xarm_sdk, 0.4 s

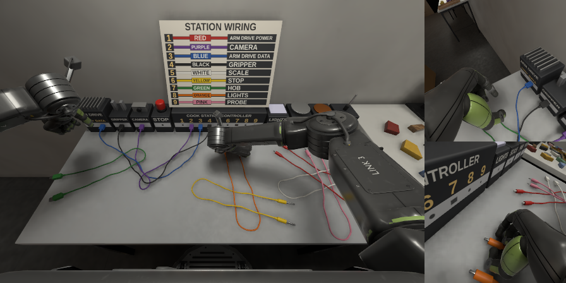R 528 -107 817, 29 5 -96, 17 -99 0, 11, tips 17 29 106, 17 66 108, 6 44 74, -10 40 66, -21 39 59. L 476 415 1028, 36 -4 -93, -8 -100 1, 16, tips 15 -25 124, 15 -69 125, 7 -44 74, -10 -40 65, -21 -39 59. Base. Head 0 51. Camera 99 2 1411, 62 0 -78, 0 -100 0
right.set_servo_cartesian([528.2, -107.3, 816.9, 179.9, -17.0, 9.6])
right.set_gripper_position(97)
right.move_thumb(17.0, 28.7, 106.2)
right.move_index(17.4, 65.7, 107.6)
right.move_middle(6.4, 43.7, 74.4)
right.move_ring(-9.6, 40.0, 66.3)
right.move_little(-20.9, 38.9, 59.4)
left.set_servo_cartesian([476.4, 415.1, 1027.6, 179.3, -21.0, -4.3])
left.set_gripper_position(140)
left.move_thumb(14.7, -25.3, 124.2)
left.move_index(15.1, -68.6, 125.4)
left.move_middle(6.6, -43.5, 73.6)
left.move_ring(-10.1, -39.8, 65.4)
left.move_little(-21.3, -38.8, 59.4)
base.move(0.0, 0.0, 0.0)
head.move(0.1, 51.4)

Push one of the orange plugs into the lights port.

right.set_servo_cartesian([528.0, -107.4, 815.0, 179.9, -17.1, 9.5])
right.set_gripper_position(99)
right.move_thumb(17.0, 28.7, 106.3)
right.move_index(17.2, 65.0, 107.6)
right.move_middle(5.9, 43.7, 74.4)
right.move_ring(-9.7, 40.0, 65.9)
right.move_little(-20.7, 38.8, 59.4)
left.set_servo_cartesian([476.5, 415.3, 1027.6, 179.2, -21.0, -4.2])
left.move_thumb(14.8, -25.4, 124.2)
left.move_index(15.0, -68.7, 125.3)
left.move_middle(6.6, -43.7, 73.4)
left.move_ring(-10.2, -39.9, 65.2)
left.move_little(-21.1, -39.5, 58.6)
